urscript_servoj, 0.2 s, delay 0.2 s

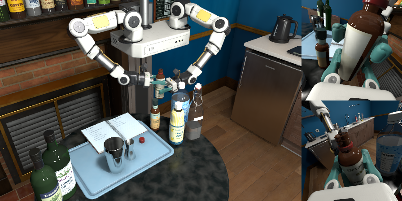R joints 100 86 30 132 33 39 6, 297 -146 212, 56 82 -9, 82 -57 0, 44. L joints 16 95 38 104 69 42 -2, 290 -161 160, -16 -98 -10, -99 16 0, 43. Torso joints 939. Camera 1178 -892 840, -66 51 -55, 60 80 1
servoj([1.7508, 1.5005, 0.5152, 2.3119, 0.5823, 0.6810, 0.1086]) # right
rq_move(100) # right
servoj([0.2776, 1.6581, 0.6611, 1.8095, 1.2031, 0.7336, -0.0373]) # left
rq_move(101) # left
set_torso([0.939])

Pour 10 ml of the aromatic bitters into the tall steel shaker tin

servoj([1.7514, 1.5005, 0.5135, 2.3123, 0.5820, 0.6810, 0.1089]) # right
rq_move(134) # right
servoj([0.2765, 1.6558, 0.6617, 1.8093, 1.2035, 0.7337, -0.0337]) # left
rq_move(16) # left
